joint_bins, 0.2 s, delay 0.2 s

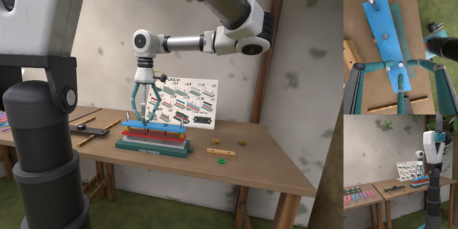R joints 53 58 -74 125 -114 87 122, 326 -172 129, -1 2 -100, -54 84 3, 38, tips 0 -26 199, 22 12 200, -22 13 200. Torso joints 488. Base. Camera -338 -275 351, 96 -1 -29, 0 -100 4

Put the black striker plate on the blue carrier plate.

136 98 125 111 129 137 119 76 128 128 128 128 128 128 128 128 128 128 128 128 128
